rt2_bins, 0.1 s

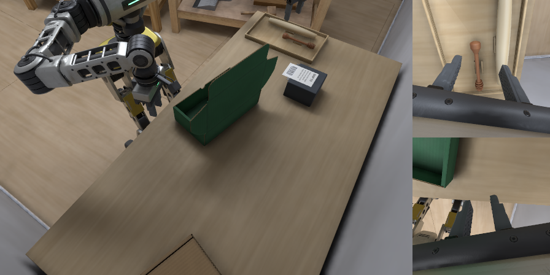R 468 -214 1060, 0 0 -100, 50 -86 0, 30. L 436 526 1022, 1 3 -100, 7 100 3, 62. Base. Camera 947 -458 1696, -39 37 -84, 69 72 0

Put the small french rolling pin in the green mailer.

0 128 128 128 128 128 128 186 126 139 128 126 129 143 112 128 128 128
